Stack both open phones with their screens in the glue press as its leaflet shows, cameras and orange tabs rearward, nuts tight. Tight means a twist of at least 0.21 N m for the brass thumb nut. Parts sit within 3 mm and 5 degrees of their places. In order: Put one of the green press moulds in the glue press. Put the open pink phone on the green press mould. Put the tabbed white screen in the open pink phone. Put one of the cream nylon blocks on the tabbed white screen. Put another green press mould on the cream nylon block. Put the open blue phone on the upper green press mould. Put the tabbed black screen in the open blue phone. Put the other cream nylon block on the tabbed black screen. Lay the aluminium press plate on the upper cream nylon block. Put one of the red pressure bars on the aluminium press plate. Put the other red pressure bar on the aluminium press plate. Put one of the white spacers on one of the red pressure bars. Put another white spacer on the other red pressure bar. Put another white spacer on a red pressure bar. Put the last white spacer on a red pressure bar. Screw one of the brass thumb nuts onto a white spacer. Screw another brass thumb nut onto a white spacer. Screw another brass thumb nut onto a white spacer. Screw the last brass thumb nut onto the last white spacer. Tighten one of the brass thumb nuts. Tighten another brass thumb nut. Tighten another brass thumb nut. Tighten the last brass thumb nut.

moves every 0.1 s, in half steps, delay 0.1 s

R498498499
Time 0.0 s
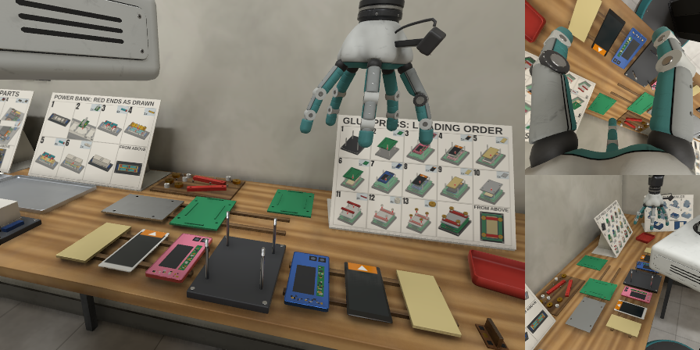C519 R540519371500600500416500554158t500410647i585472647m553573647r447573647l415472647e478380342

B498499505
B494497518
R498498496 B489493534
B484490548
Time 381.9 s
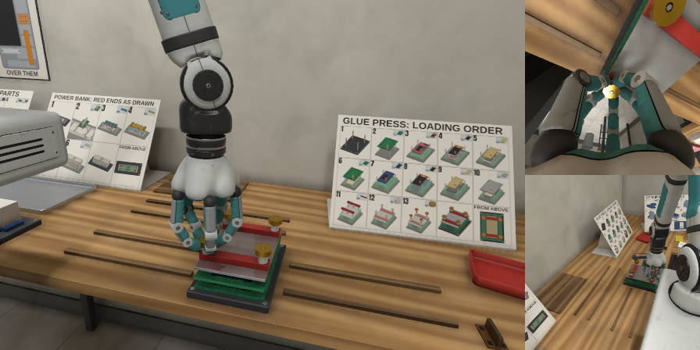C519 R479568364500600500578500437020t500482645i516493645m512512645r491516646l482495646e439412352

hold
Rt501520487i479519482m481483483l527498483
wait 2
Rt501520487i480520482r504470481l528498483
Rt501520487
R498494496t501520487m481484483r503469481l528497483
R498494496500504500500t501520488i480520483
hold
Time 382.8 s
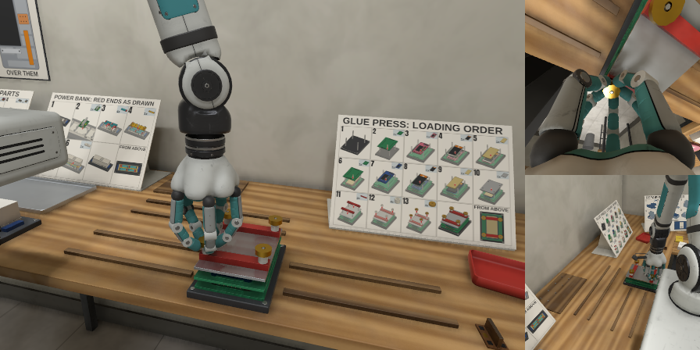C519 R479567364500600500578500437020t500482645i516493645m511513645r491516646l482494646e439412352

hold
R497494498500518500500t501520487i480521482m481484484l527499483
R497494498500532500500
R497494498500536500500
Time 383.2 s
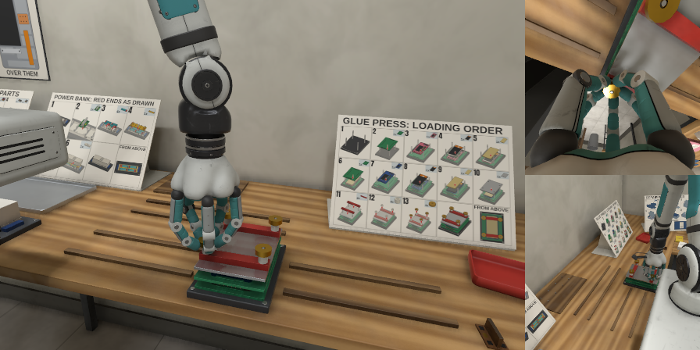C519 R479567364500600500573500431020t500482645i516493645m511513645r490516646l482493646e439412352

R499494497500536500500
R500494496500536500500t500516490i475510482m482479482r524491486l522513483
R501496491500536500500r520501494l515519487
R499498490500534500500i477500485
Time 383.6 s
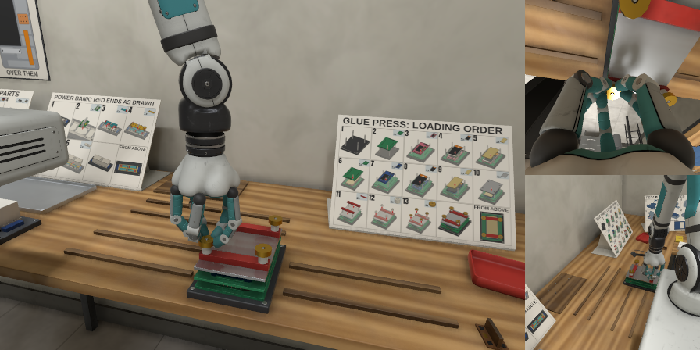C519 R479567365500600500553500415018t500486643i514499644m512514645r483494636l491486642e438412352

R499498490500534500500i477504484
R499498490500534500500r521500493
R497498489500532500500i478507484m481482483
R496500491500520500500i479508484m480484484
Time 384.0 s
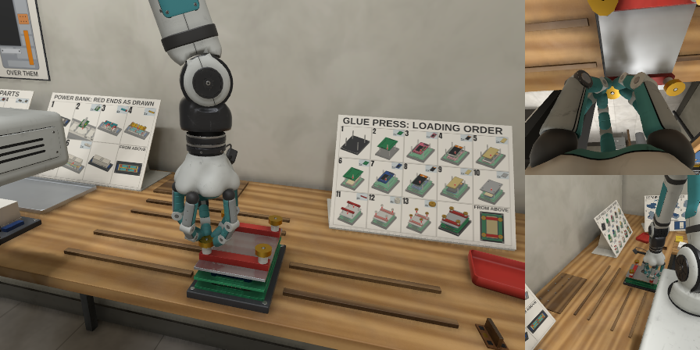C519 R479567365500600500530500405018t500485644i513495644m514510645r482496637l490487643e438412352

Ri478508484m480484483
hold
Rm479483482
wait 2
R499500490500516500500t500507496i488504493m489491493r510497497l508507495
R499500490500534500500t500501500i499500500m499500500r500499500l501500500
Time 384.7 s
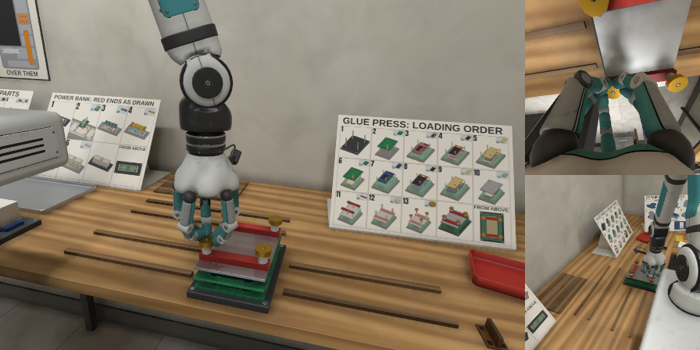C519 R479567365500600500525500403017t500486644i514495644m515509645r483497637l491487642e438412352

R498498492500540500500t500499500i500501500m500501500r499500500l499500500
R498500492498538499500i501502499m499502500r499501500
R497500493498522499500t500500499m499503500l500502499
R498500496500508500500i500503499r500502500l500502499
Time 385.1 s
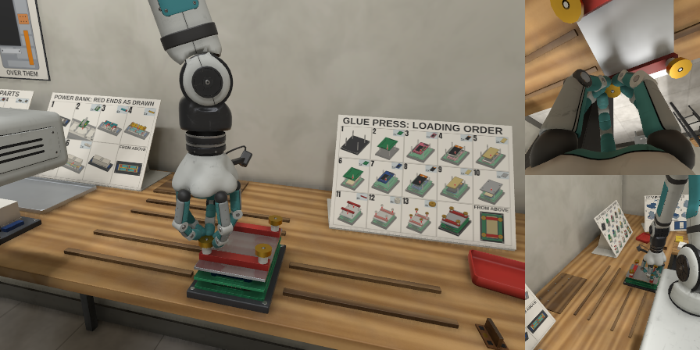C519 R479567364500600500498500400022t500482645i516491646m518509645r481497638l489485643e438411352

Rt500499499i502502499m500504500r499502500l498502499
Ri502503499r499502500
Rt500499499
Rt500500499i501502499l500502499
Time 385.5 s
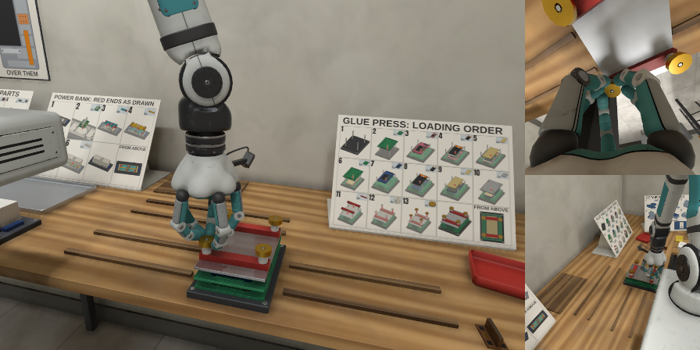C519 R479567364500600500495500400024t500481644i518492645m518513645r481499638l486485643e438411352

Rt500499499l500502499
Rt500494500i506499500m501505501r500511505l493503501
Rt500492502i508499501m500507501r499515507l489502503
Ri507498502m499507501r499515507l487503504
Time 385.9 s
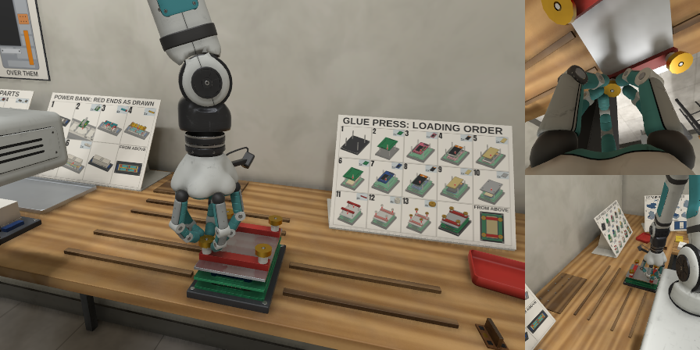C519 R479567364500600500495500400029t500477644i522493644m518516646r480505640l483487643e438412352

R498498499500492500500t500497502i503498502m499505501r503516505l492504503
R498500499500456500500m499503500r503510502l497503501
R500500500500418500500l500502501
R500500500500402500500
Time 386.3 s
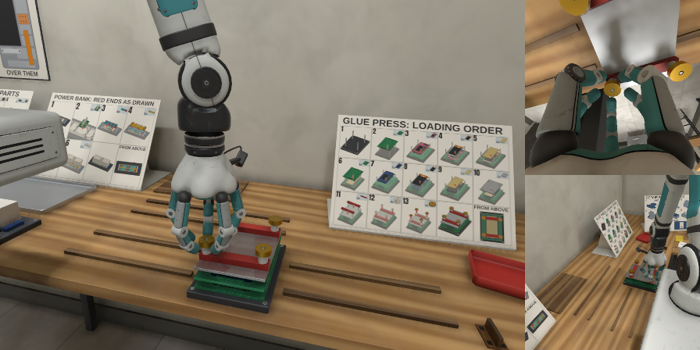C519 R479567363500600500519500402040t500472646i527491647m517522646r483522646l473491646e438411352

R500498500500400500500
R498498499500400500500
R498500499500400500500
R500500500500400500500
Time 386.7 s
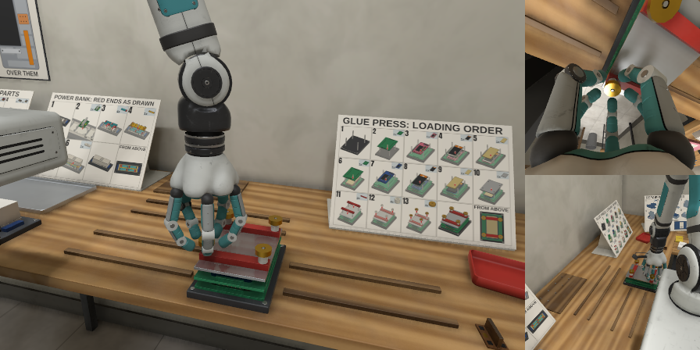C519 R479567364500600500582500443040t500472646i527491647m517522646r483523646l473491647e438411352

R500500500500398500500
R500500500500398500500
R498500499500400500500
R498498499500400500500t500501501i498501500m499500501r501500501l502501500
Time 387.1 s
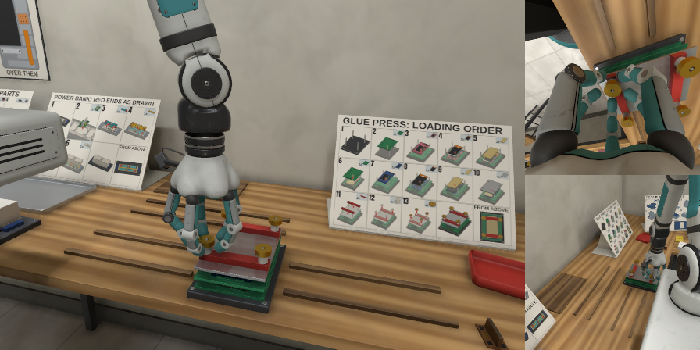C519 R479567364500600500599500517040t500472646i527491647m517522646r483523646l473491647e438412352

R500498500500398500500t500499500i499501499m499500500r500501500l501500499
R500498500500398500500t500505498i492503497m495494497r505494497l508503497
R498500499500400500500t500503500i498501500m499498500r501498500l502501500
R498500499500400500500t500506501i497501501m498496501r503496501l503501501
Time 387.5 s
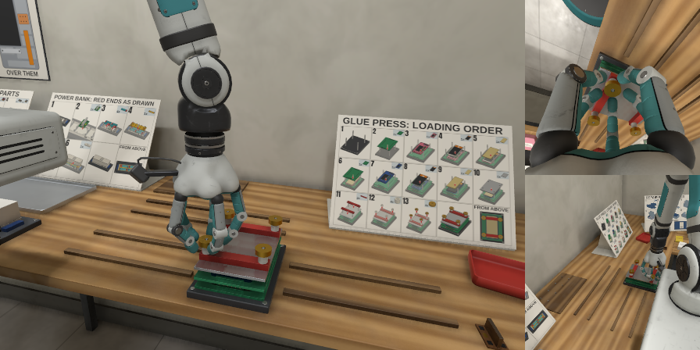C519 R479567364500600500558500581034t500474646i523493645m514520645r485520645l477493645e438412352

R500498500500426500500t500504501i498500501r503496501l502500501
R500498500500468500500t500505500i496501500m497497500r502497500l504501500
Rt500505500i495501500m496496500r503496500l505501500
Rt500502499i498501499m498497498r501498499l502501499
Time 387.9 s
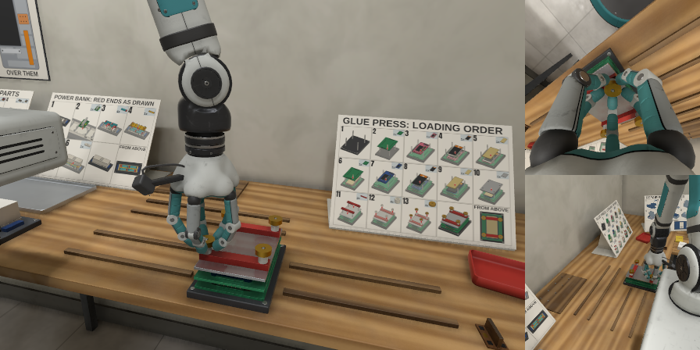C519 R479567364500600500518500598026t500480647i520493646m513518647r488517646l480494646e438412352

Rt500508495i489504494m492489493r507490494l511504494
Rt500514491i480506487m487482486r512483487l520506487
R500500500t500517490i477507485m485479484r514480485l524507484
R500500500r514481486
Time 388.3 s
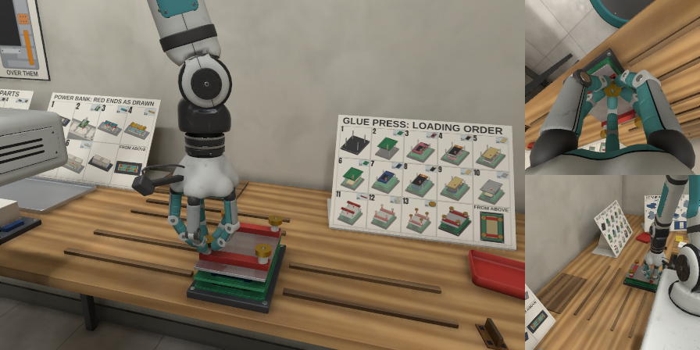C519 R479567364500600500519500598021t500482645i518495645m512515646r489515645l482494645e438412352

R500500500t500513493i482505489m487485489r511485490l518507489
Rl517508489
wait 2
R500500500500512500500
R500500500500526500500
R500500500500530500500
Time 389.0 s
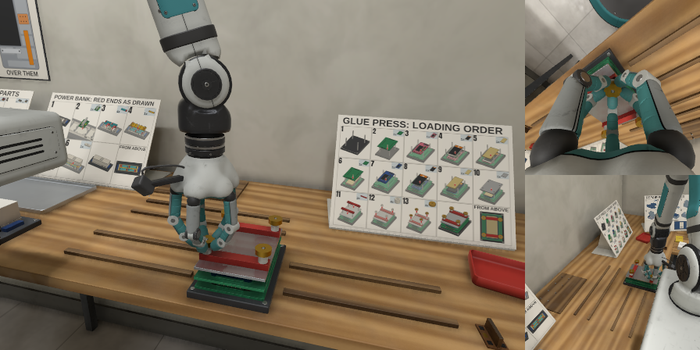C519 R479567364500600500523500597021t500482645i518494645m512515646r489515645l483494645e439412352

R500500500500530500500t500515491i479507487m484484486r512482487l520507487
R500500500500530500500t500517490i477509485m481482484r512479485l523506485
R499500502500532500500t500518489i476510483m478482482r511477484l524505484
R499500502500532500500i476511483l524503485
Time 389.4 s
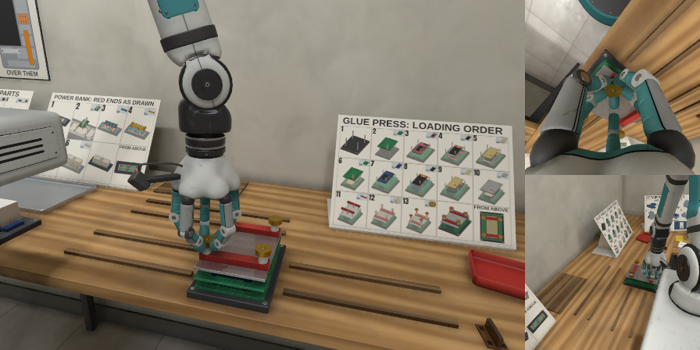C519 R479567363500600500544500590021t500482645i517492645m515513645r493516645l483497644e439412352

R499500502500530500500i477513483m476483482r508476484l524502485
R500500500500530500500t500519488i479514484l525500484
R500498500500530500500i480516485m477484483r507475484l526498484
R500498500500518500500i481518484m480483483r505474484l527497484
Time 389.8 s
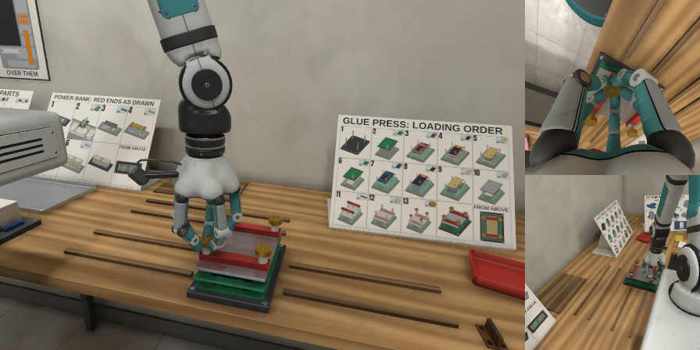C519 R479567364500600500563500577020t500482645i514489644m512513645r494517644l482499645e439412352

Ri482519485m480484484l527495484
Ri483521485r503473485l527494484
Rr502472484l528493484
Ri483522485m479484484
Ri483523484r501471483l528495483
hold
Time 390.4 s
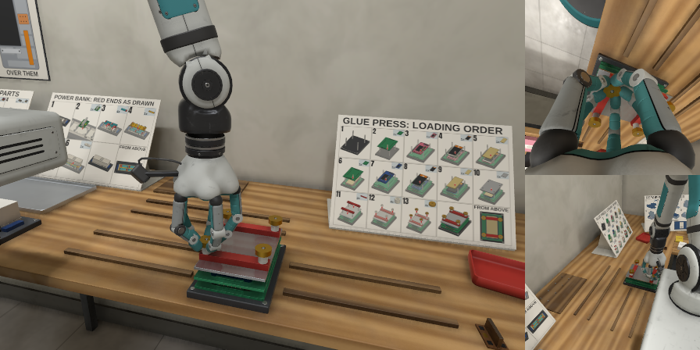C519 R479567364500600500568500573020t500482645i514490644m512513645r494517644l482495645e439412352

Ri483524484r500470483
hold
Rt501519488i484524484m479485484r499469483l528496482
R501500498500508500500t501515492i485517488m484488489r502476487l522501487
R501498498500522500500t500505498i495505497m494496497r501492497l508499497
R501498498501534498500t500499500i499499500m501500500r500501500l501500500
R501498498501540498500i500500499m500501500r499500500l500499500
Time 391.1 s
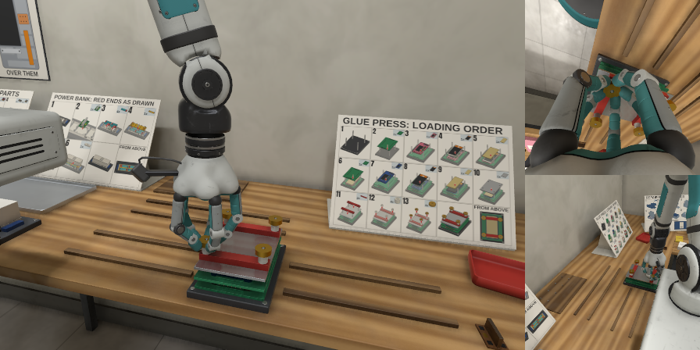C519 R479567364500600500572500569020t500481646i516490645m512513645r494517645l481496645e439412352

R501496498500538500500t500500499i501502500r497500500l500498500
R498482499500518500500t500500499i501503499m499501499l500498499
R502468501500490500500t500498499i502503499m499502499r497501499l498498499
R511470497500452500500i501502499m500502499l498498499
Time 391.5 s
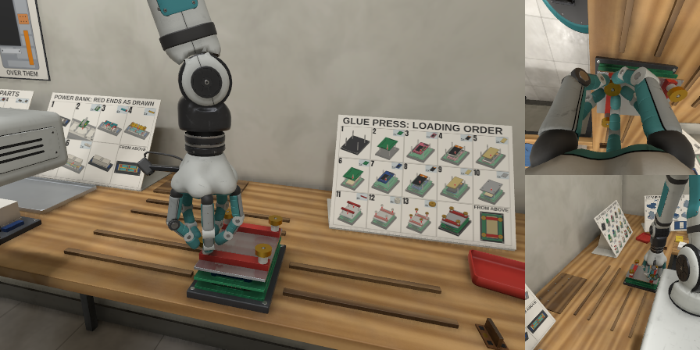C519 R479566364500600500586500551025t500479646i518488646m514515646r493519645l480495646e437411352

R523480493500420500500t500497501i503501501m501504501r496502501l497498501
R533490492500408500500i504501502m501504501r496501502
R537498492500404500500t500498501i504501502m501503501r496500502l498499501
R537500492498402499500i503501501m501502501r497500501
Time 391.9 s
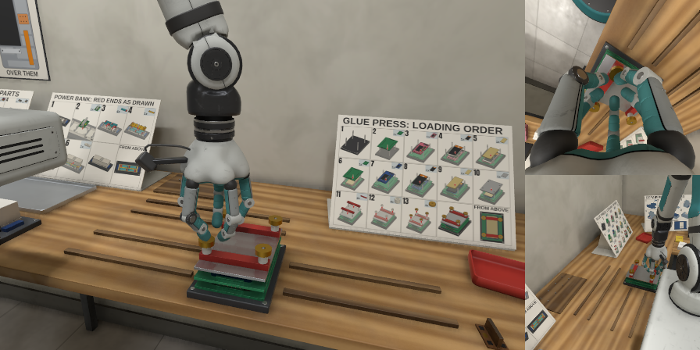C519 R484561363500600500549499587030t500477646i520491645m514518646r489520645l478493646e435410350

R537500492498402499500i502501501r498500501
R536498491500402500500t500499500r498500500
R537498492500404500500i501500500m500501500
R537500492500404500500i501500500
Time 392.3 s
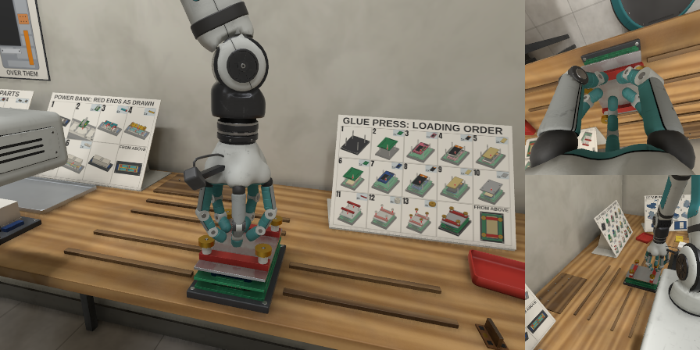C519 R492561361500600500476500597033t500475646i523492647m515520646r486520647l476493646e439412349

R536500491500402500500
R536502491499402497500
R527510493499406497500
R514522497500412500500
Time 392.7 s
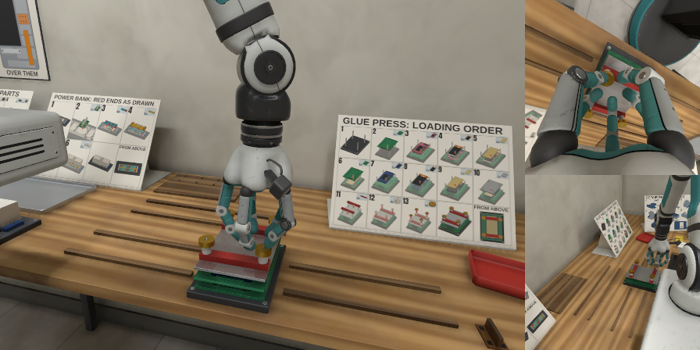C519 R501561359500600500416500555034t500475646i524492647m515520646r485520646l476492646e444415349

R505524499500434500500
R501522498500458500500i499501500
R498512499501480498500t500504500i496502500m498497500r502497500l504501500
R497504501501494498500i495502500r503497500
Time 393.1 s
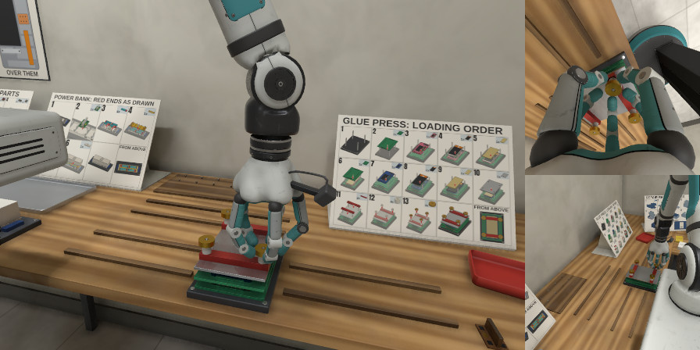C519 R503566358499600500400499507034t500475646i524492647m515520646r485520646l476492646e449418349

Rt500504500i495501500m497496500r503497500l504501500
Rt500504500i495501500m497496500r503497500l504501500
Rt500501500i498501499m500499500r501499500l501500500
Rt500505497i490503494m495493495r505492495l508503495
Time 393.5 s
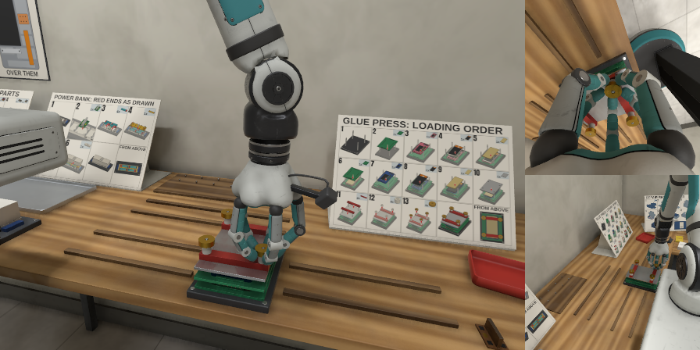C519 R503567358500600500400500504026t500480646i520493647m512517647r488517647l481494646e449418349

Rt500511493i481506488m489485489r511485489l517506489
Rt500516490i475508483m486480484r515480484l523507484
Rt500511494i481508488m489485489r512485489l517505490
hold
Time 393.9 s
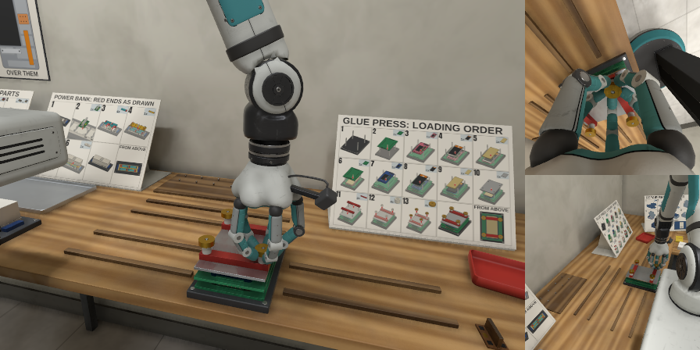C519 R503567358500600500400500504021t500482644i517493646m511515645r488515645l483495645e450418349

Rr512486490
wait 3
R500496500500544500500
R500496500500588500500
R500496500500602500500t500511494i480509487m488484489r513485488l519504489
R500496500500604500500t500513492i478510485m486482486r514482486l521505487
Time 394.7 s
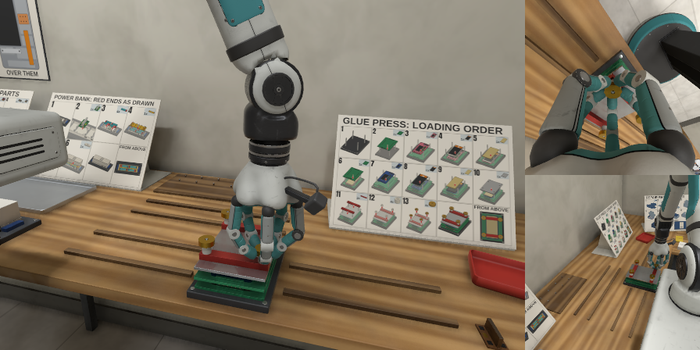C519 R503567358500600500407500536021t500482645i517493646m511515645r488515645l483495645e450418349

R499496502500604500500t500515491i475511483m485480484r516480484l524505485
R499496502500604500500t500516490i474511481m484479483r516479483l524506484
R499496502500604500500i474512481r516480483
R499496502500602500500
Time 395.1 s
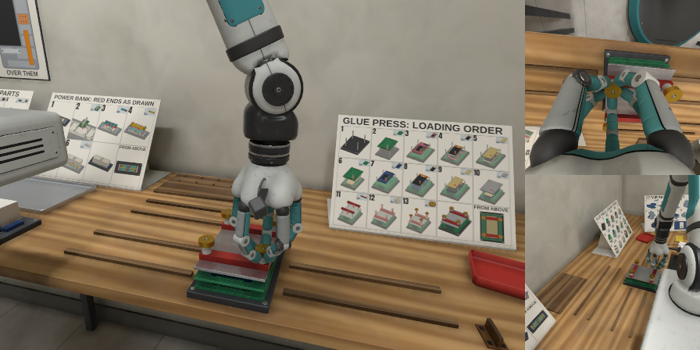C519 R503567358500600500461500592020t500483644i517493646m512515645r489515645l483495645e450418349

R499496502500602500500
R499496502500604500500
R499496502500604500500
R500496500500600500500
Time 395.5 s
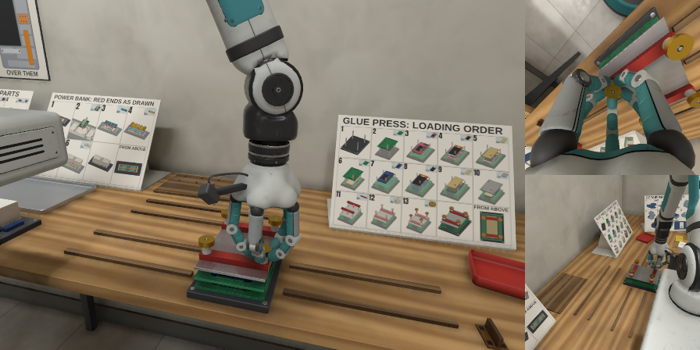C519 R503568358500600500538500593020t500482644i517493646m511515645r489515645l483495645e450418349

R502496501500576500500
R501496503500550500500i474513481l524505484
R502496501501538498500
R502496501501536498500
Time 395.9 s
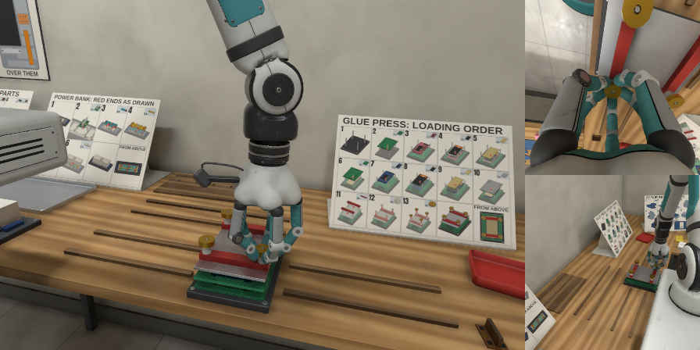C519 R503568358499600500582501557020t500482645i517493646m511515645r489514645l483495645e450419349

R502496501500536500500
R502496501500536500500
R502496501500536500500i475514481m484480483r517481484l525505484
R502496501498534499500
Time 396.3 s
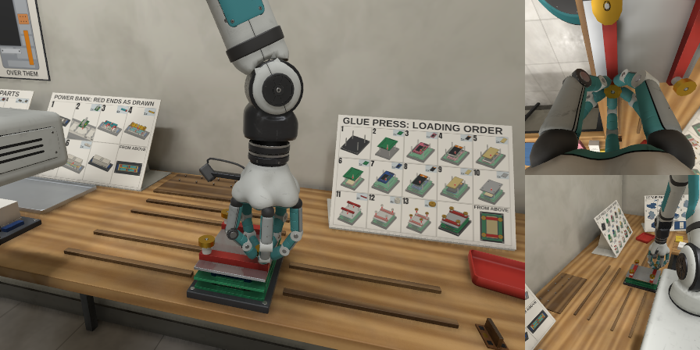C519 R503568358499600500595500532020t500482645i517493646m511515645r489514645l483495645e450419349

R502496501499522497500
hold
hold
R502496501
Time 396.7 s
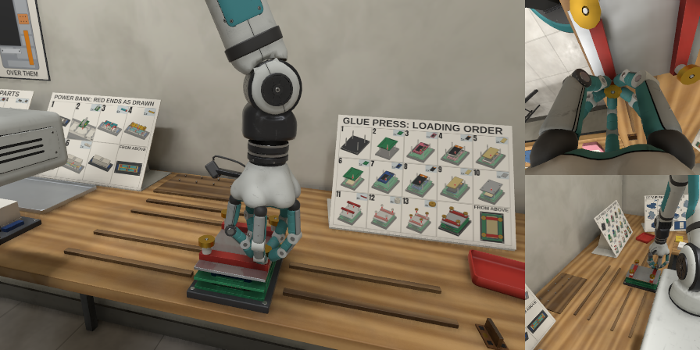C519 R503568358500600500599500516020t500482644i517493646m511515645r489514645l483494645e450418349

hold
R502496501500500500500
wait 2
R502496501500514500500
R502496501500526500500
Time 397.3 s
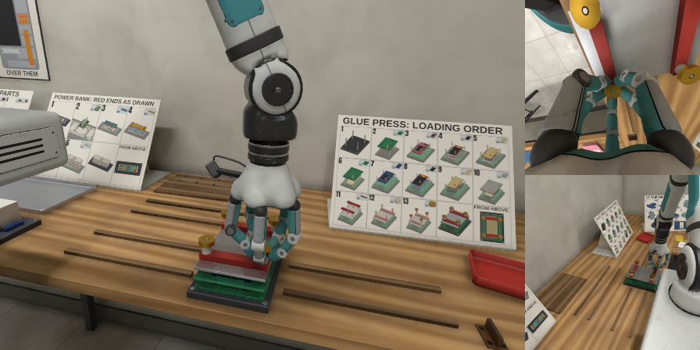C519 R503568358500600500599500516020t500482644i517493646m511515645r489514645l483494645e450418349

R502496501501532498500i475515481l525504484
R502496501501532498500
R502496501500532500500
R502496501500532500500
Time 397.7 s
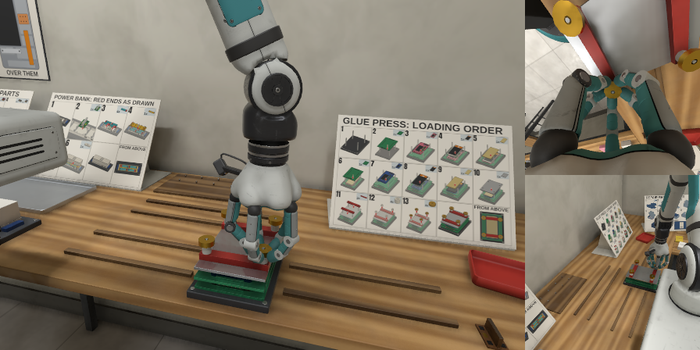C519 R503568358500600500600500493020t500482644i517494646m511515645r489514645l483494645e450418349

R502496501501532498500
R502496501501532498500
R502496501500532500500
R502496501500530500500
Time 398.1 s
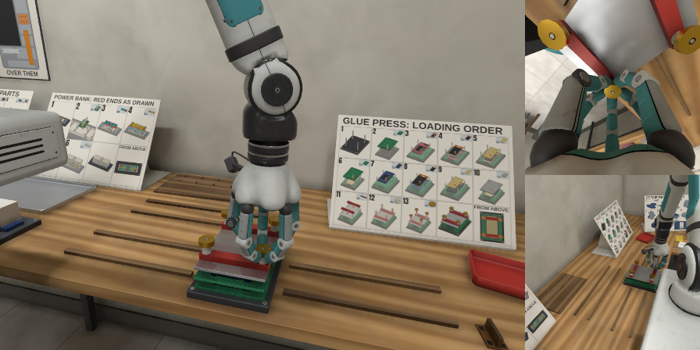C519 R503568358500600500595500469020t500482644i517494646m511515645r488514645l483494645e450418349

R502496501498520499500
hold
hold
hold
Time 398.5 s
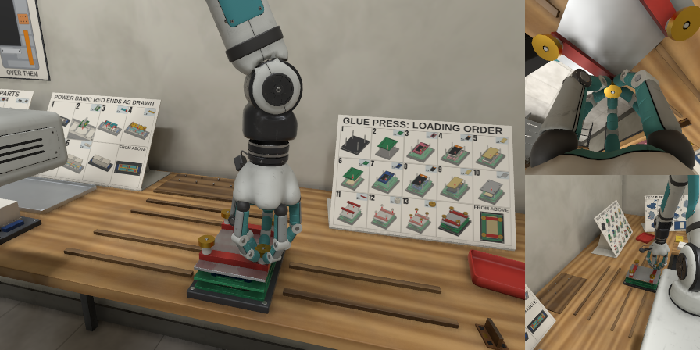C519 R503568358500600499590500456020t500483644i517493646m512514645r489515645l483495645e450418349

R502496501501514498500
R502496501501528498500t500516491i475516480m483481484r517481484l525502484
R503496499500532500500
R502496501500534500500
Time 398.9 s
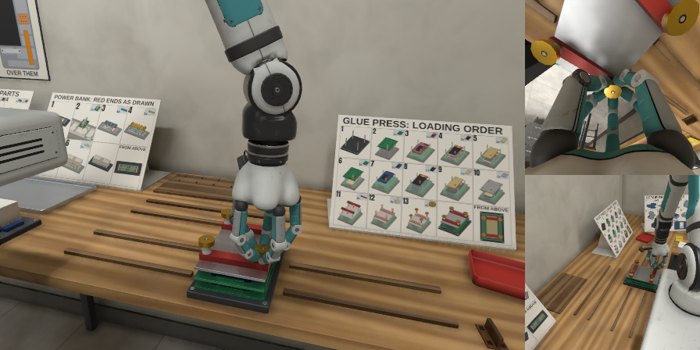C519 R502568358500600500585500447020t500483644i517492646m513514645r490516645l483496645e450418349

R502496501501534498500i475519480m480483483r513479484l527499483
R503496499501534498500
R503496499500534500500m477485483r511477484l527497483
R503496499500534500500t500516490i474513481r509477485l525502485
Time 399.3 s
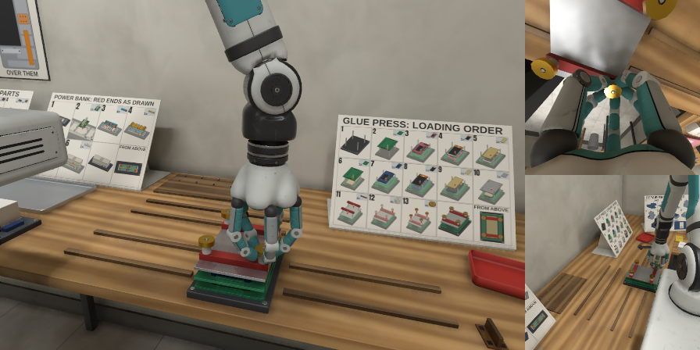C519 R502568358500600500569500428021t500483645i518497645m515512645r493517645l484494644e450418349

R503496499498534499500i475512481m476486483r508475484l522508485
R501496498498532499500
R499496497501522498500i477514482m475489484r507473483
hold
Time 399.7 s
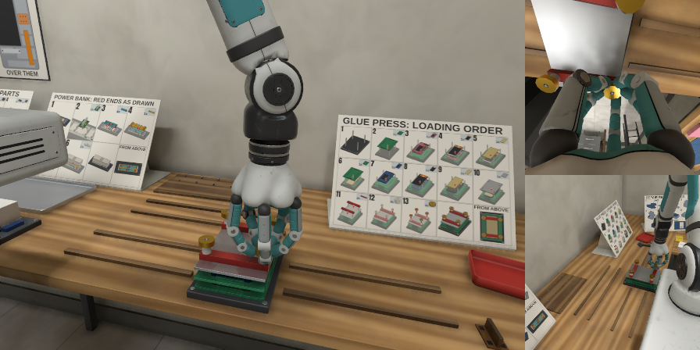C519 R503568359500600500551500414020t500483644i515495645m514510644r494519645l483492645e450419350

Rt501515491i479515483m475490485r505472483l527505483
R499496495500502500500
Rt501514491i480515483m474491484r504470483l527505482
hold
